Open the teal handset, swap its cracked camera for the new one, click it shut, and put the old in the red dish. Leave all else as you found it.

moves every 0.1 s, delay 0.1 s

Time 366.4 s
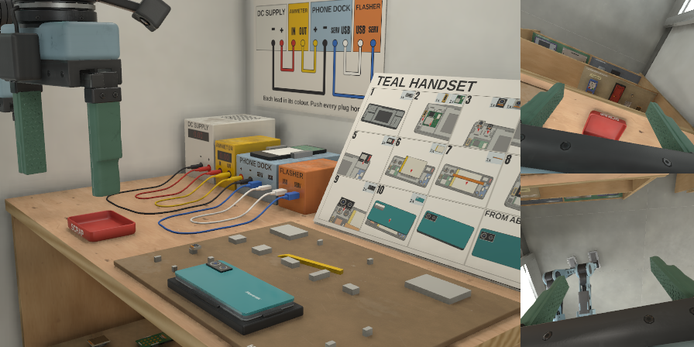C512 R456529379500600500572500430110e452477301 L404544472500600501428500570110e340520501

hold
B502498500
B509493502
B517486504
B525479505
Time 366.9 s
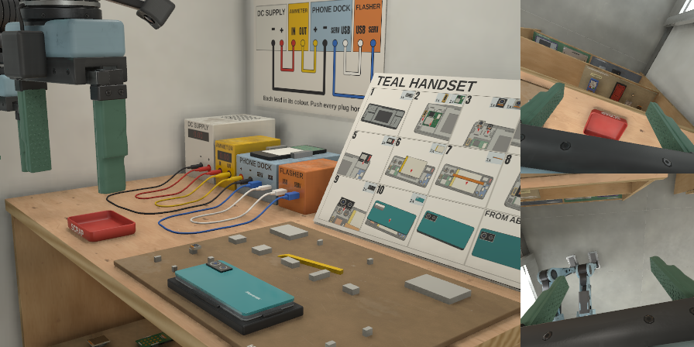C512 R462529380501600501572500431110e457477302 L409544473501600501428500569110e343520502

B532473506
B536470507
B539468508
B540467508
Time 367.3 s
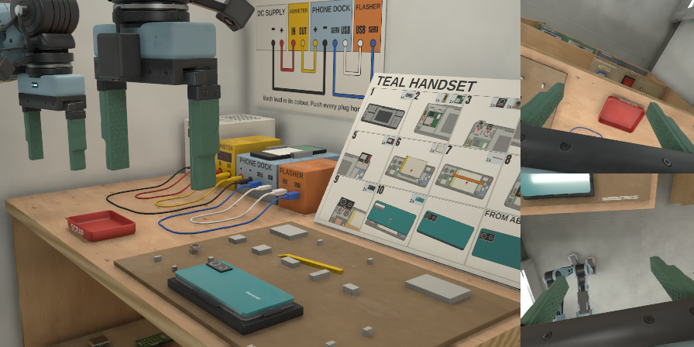C512 R480529385501600501574500432110e479477307 L426544477500600501426500568110e361520504

B538468508
B535471507
B530475506
B524480505
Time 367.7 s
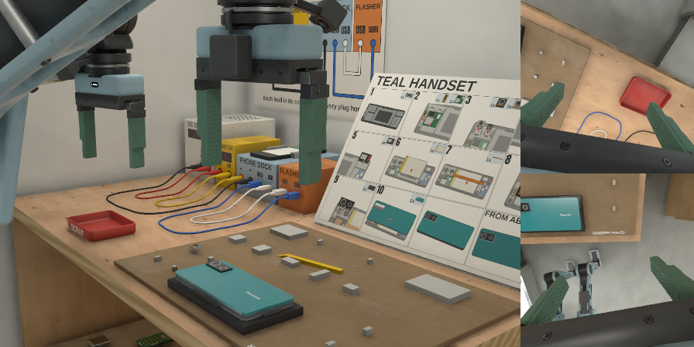C512 R500530390500600500575500434110e500477313 L444544481500600501425499566110e378520507

B517486504
B509493502
hold
hold
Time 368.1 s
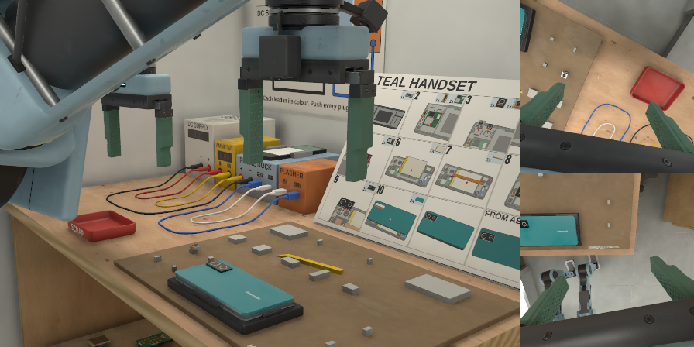C512 R507530392500600500575500434110e507477315 L450544483500600501424499565110e383520508

hold
hold
hold
hold
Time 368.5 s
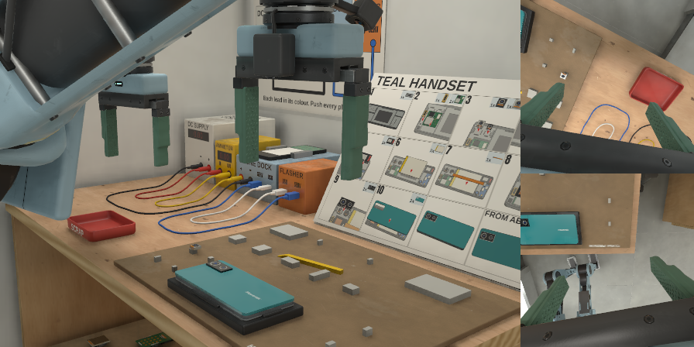C512 R506530392500600501575500434110e507477315 L449544483500600501424499565110e383520508

hold
R496507509502490498482 L508502493497492502460e507491497
R492514519505480496500 L516504485494483505460e514482493
R490519526508473496500 L522505480491477506460e516479491
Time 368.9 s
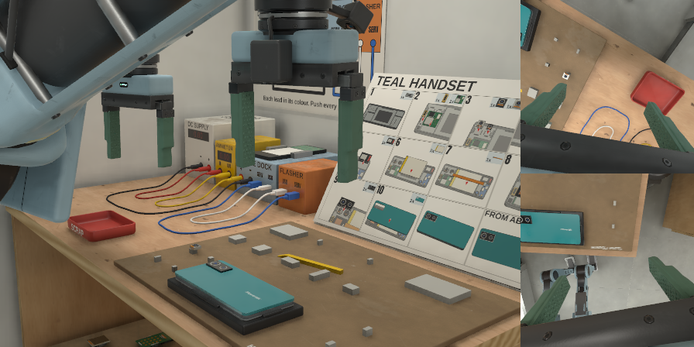C512 R504532396503600504584500446092e508476317 L452545479497600496417499555090e386517507

R487522531510468496500 L526505476488472505460e519479489
R485525532511465497500 L527506476487470505469e517488489
R485525532512464499500 L527507476487469503500e513501491
R485525532512464500500 L527509476486469501500
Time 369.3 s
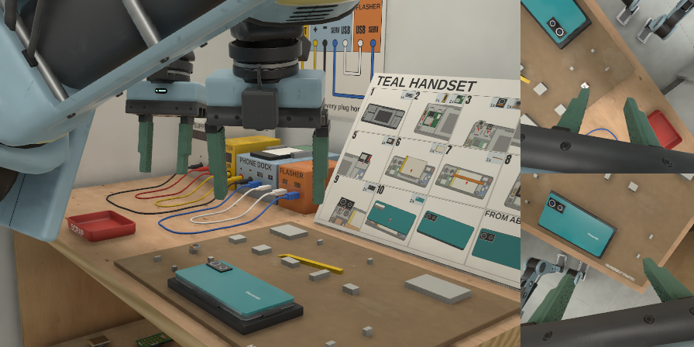C512 R498543410501598521600500495092e512479323 L464548469496597476401500514045e393512502

R485526530512465501500 L525510477485469500500
R485526529512465503500 L524511478485469498500
R486526527511467504500 L523512478486469497500
R488524522509474504500 L520513480488471496500
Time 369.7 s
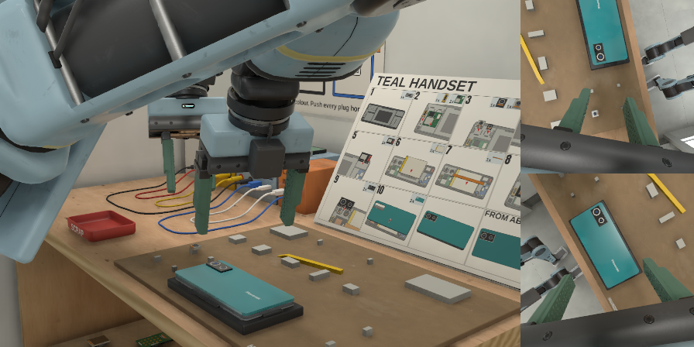C512 R491554423483593533589500546092e517485332 L475553459514589458405500468045e394520502

R489522518506482503500 L517514482489474495500
R490521516503490502500 L514515484492480495500
R491520514 L512516485495487496500
R495512508 L511516485
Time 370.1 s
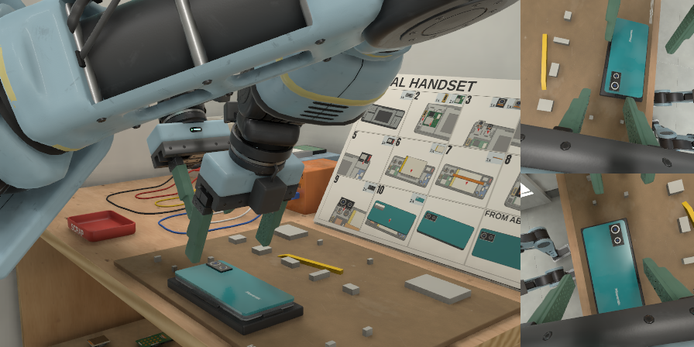C512 R487564430474591533580500561092e520487342 L482559452533582454420500441045e392527502

R499504502 L509516487499499499500
L506511492
hold
hold
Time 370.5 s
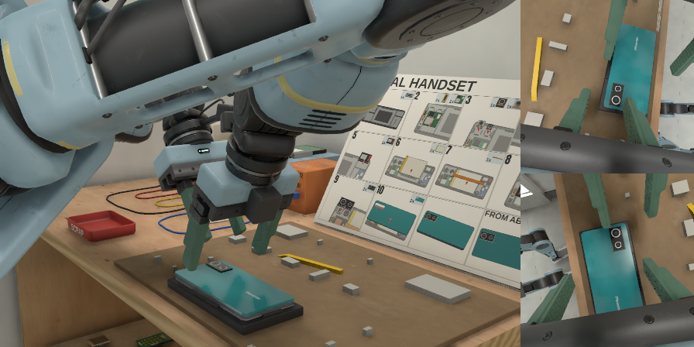C512 R487565430475591534580500560092e520487343 L485564448534582454420500440045e394530500

hold
R496504507500500500496 L505503496
R493509513 L511507492
R493513514500501500500 L514511491
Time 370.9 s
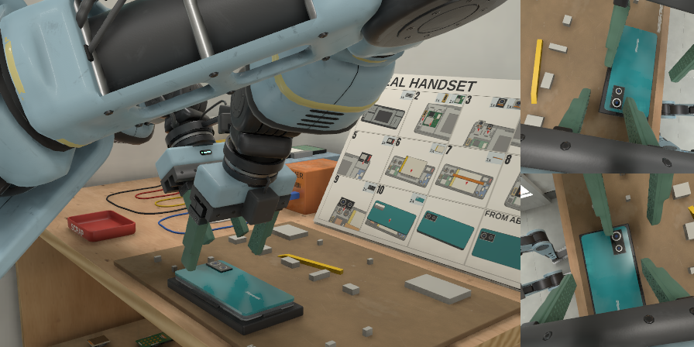C512 R484568434475591534580500560088e520486347 L488566446535582454420500440045e396531499

R494514512 L513512491
R496514508 L509512492
R498513503 L505510495
R499508501 L503508497
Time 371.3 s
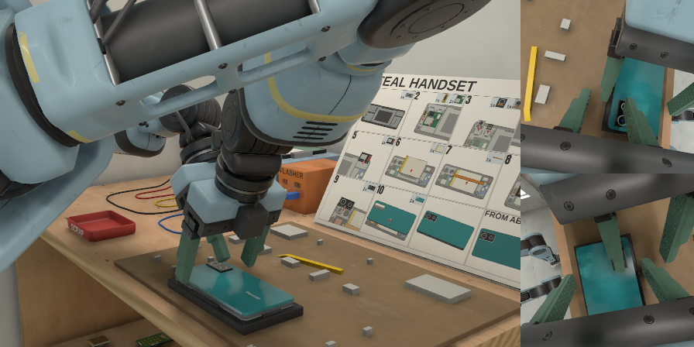C512 R483573437475591534580500560088e520487354 L491571444534582454420500440045e400533495

L501506499
L500506500
L500508500
hold
hold
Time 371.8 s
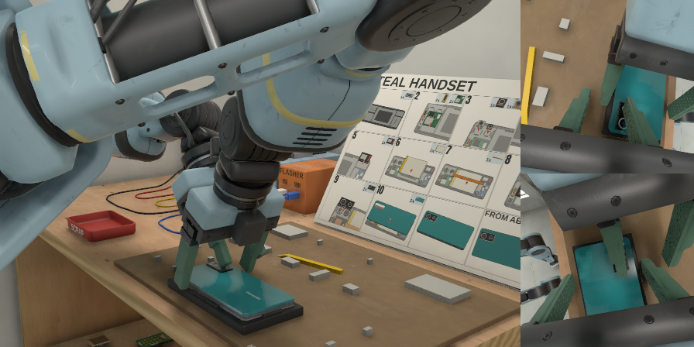C512 R483574437475591534580500560088e520487354 L491571444535581453420500440045e400534495

R500500500500500500478
hold
hold
hold
